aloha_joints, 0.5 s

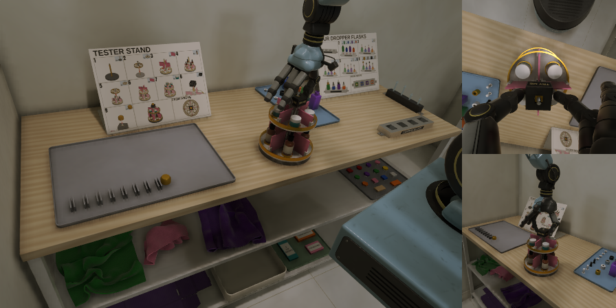R joints 19 31 -1 110 2 40 -114, 643 -205 224, 0 2 -100, -4 100 2, 56, tips 0 -41 176, 30 117 164, 0 38 178, -30 114 165. Torso joints 583. Camera 40 601 684, 60 -53 -60, -60 -79 10
[0.331, 0.539, -0.018, 1.914, 0.041, 0.695, -1.987, 0.37, 0.000, -0.041, 0.176, 0.030, 0.117, 0.164, 0.000, 0.038, 0.178, -0.030, 0.114, 0.165, 0.583]

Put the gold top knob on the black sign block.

[0.332, 0.503, -0.016, 1.906, 0.037, 0.739, -1.982, 0.37, 0.000, -0.041, 0.176, 0.030, 0.124, 0.158, 0.000, 0.039, 0.178, -0.030, 0.123, 0.157, 0.583]
